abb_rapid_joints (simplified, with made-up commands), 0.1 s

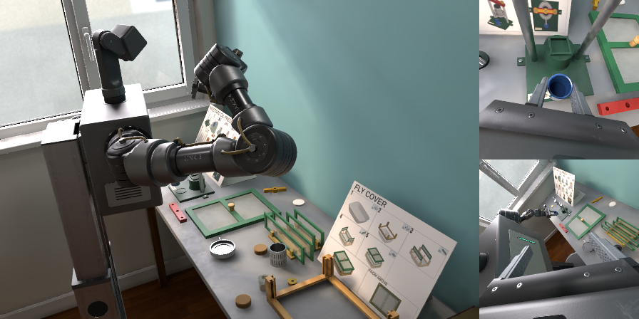R joints 101 44 -37 135 -66 37 -31, 322 -100 616, -4 79 -61, 91 -23 -35, 110. L joints 119 142 -143 106 -30 1 -139, 220 574 69, 70 -8 -71, -12 -99 0, 41. Torso joints 853. Base. Camera 100 -1361 1002, 20 89 -41, 97 -25 -7
T_ROB_R: MoveAbsJ [101.1,44.1,-37.0,134.5,-65.5,37.4,-31.3], v10, fine, tool0;
T_ROB_R: g_MoveTo 110.0;
T_ROB_L: MoveAbsJ [119.1,142.2,-142.6,106.4,-30.2,1.3,-138.7], v10, fine, tool0;
T_ROB_L: g_MoveTo 40.8;
Set_torso [853.3];
Set_base [0.0,0.0,0.0];

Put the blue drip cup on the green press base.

T_ROB_R: MoveAbsJ [101.1,44.0,-37.0,134.5,-65.5,37.4,-31.3], v10, fine, tool0;
T_ROB_L: MoveAbsJ [118.9,141.7,-143.1,106.7,-30.4,1.9,-139.4], v60, fine, tool0;
T_ROB_L: g_MoveTo 37.5;
Set_base [0.1,0.0,0.0];
